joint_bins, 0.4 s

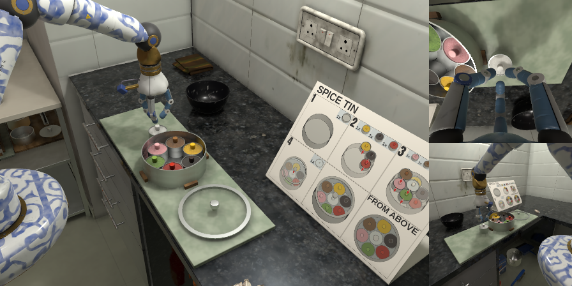R joints -38 39 -30 88 21 59 -53, 551 155 104, 0 0 -100, 56 83 0, 20, tips 0 -18 146, 16 9 147, -16 9 147. Torso joints 540. Base. Camera 179 -788 766, 42 68 -61, 85 -52 0

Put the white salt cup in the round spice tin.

125 136 124 133 138 118 121 48 128 126 128 131 130 128 126 130 128 128 128 128 128
